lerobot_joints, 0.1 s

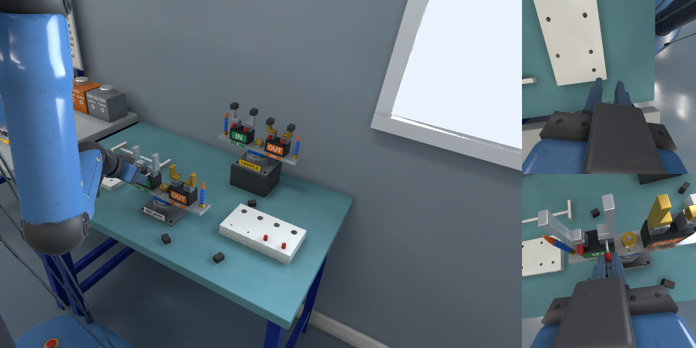R joints -42 -27 115 -34 -57 53, 375 -92 136, 71 0 -71, 0 -100 0, 11. L joints 25 3 92 15 -108 -129, 400 304 103, -10 -32 -94, -96 29 0, 25. Torso joints 837. Base. Camera -278 -787 779, 76 34 -55, 46 -88 10
{"right_j1.pos": -41.9, "right_j2.pos": -27.1, "right_j3.pos": 115.2, "right_j4.pos": -34.4, "right_j5.pos": -56.5, "right_j6.pos": 52.9, "right_grip.pos": 12, "left_j1.pos": 25.2, "left_j2.pos": 3.4, "left_j3.pos": 91.8, "left_j4.pos": 15.3, "left_j5.pos": -108.3, "left_j6.pos": -129.1, "left_grip.pos": 27, "t1.pos": 837.2, "forward.pos": 0.0, "left.pos": 0.0, "turn_left.pos": 0.0}

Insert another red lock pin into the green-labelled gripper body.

{"right_j1.pos": -40.0, "right_j2.pos": -26.0, "right_j3.pos": 114.5, "right_j4.pos": -33.3, "right_j5.pos": -55.8, "right_j6.pos": 50.8, "right_grip.pos": 0, "left_j1.pos": 25.2, "left_j2.pos": 3.4, "left_j3.pos": 91.7, "left_j4.pos": 15.3, "left_j5.pos": -108.3, "left_j6.pos": -129.1, "left_grip.pos": 27, "t1.pos": 837.3, "forward.pos": 0.0, "left.pos": 0.0, "turn_left.pos": 0.0}
